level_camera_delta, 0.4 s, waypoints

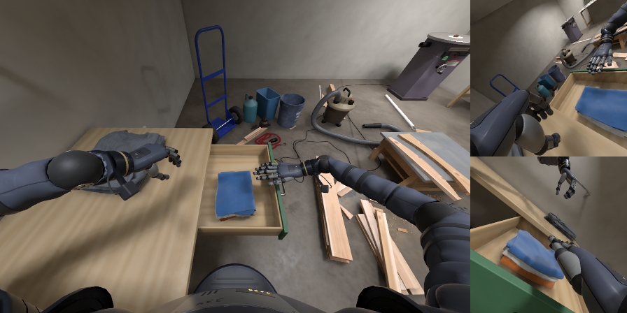R 171 607 369, -43 90 2, -90 -43 3, 28, tips 55 104 75, 27 141 100, 4 153 102, -18 145 98, -40 123 85. L -201 398 293, 14 97 21, -51 25 -82, 34, tips 15 -23 125, 21 -72 125, 4 -72 125, -12 -72 122, -27 -74 109. Base. Head 0 49. Camera 1391, 0 75 66, 100 0 0

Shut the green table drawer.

R640516484500499506501t500500500i500503496m500500500r500501499l500500500 L500500500500500500501t500500500i500500500m500500500r500500500l500500500 B500500500
